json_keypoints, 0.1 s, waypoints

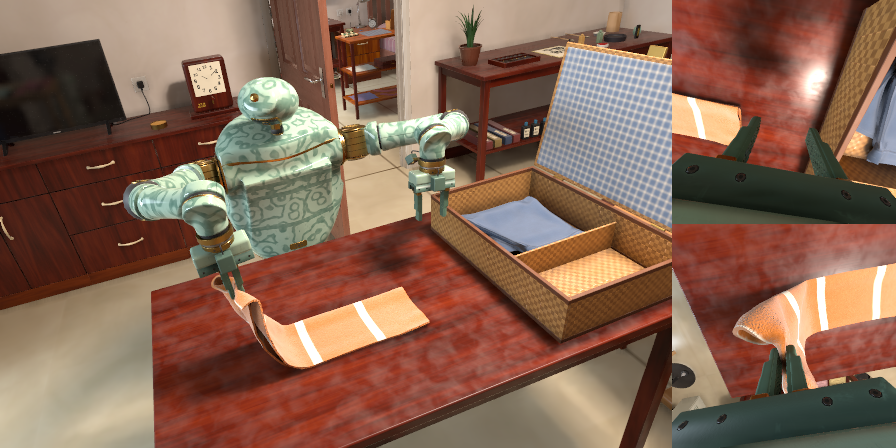R 645 -248 1005, 1 7 -100, -3 100 7, 8. L 507 296 956, 11 -8 -99, 8 99 -8, 60. Base. Camera 1452 -273 1596, -82 26 -51, 36 93 -10
{"right": {"points": [643.2, -256.1, 1125.0, 645.2, -261.6, 1004.4, 644.3, -233.8, 1006.3]}, "left": {"points": [494.2, 305.7, 1074.7, 510.1, 335.5, 952.8, 503.9, 256.0, 958.8]}, "base": [0.0, 0.0, 0.000]}

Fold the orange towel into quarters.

{"right": {"points": [642.3, -225.8, 1140.8, 643.9, -223.9, 1020.3, 643.0, -199.9, 1023.0]}, "left": {"points": [495.0, 306.4, 1075.0, 510.9, 336.0, 953.1, 504.3, 256.6, 959.1]}, "base": [0.0, 0.3, 0.000]}
